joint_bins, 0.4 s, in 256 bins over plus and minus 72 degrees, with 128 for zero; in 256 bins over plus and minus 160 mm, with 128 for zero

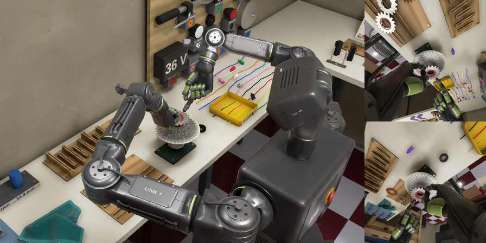R joints 96 53 -88 82 132 -85 117, 492 -170 217, -12 97 -21, -11 -22 -97, 0, tips 33 78 95, 29 110 121, 5 41 64, -10 37 59, -22 37 54. L joints 90 23 -80 91 108 -62 163, 483 -106 217, 7 -97 -21, 14 -20 97, 0, tips 32 -78 94, 29 -110 121, 5 -40 64, -10 -37 59, -22 -38 55. Torso joints 372. Base. Camera -211 768 1067, 47 -62 -63, -77 -64 5

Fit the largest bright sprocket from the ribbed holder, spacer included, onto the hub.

129 127 127 130 126 128 131 0 128 128 128 127 127 128 128 128 128 128 128 128 128 128 128 126 130 129 130 128 130 127 0 128 128 128 128 130 128 128 128 128 128 128 128 128 128 128 128 128 128 128
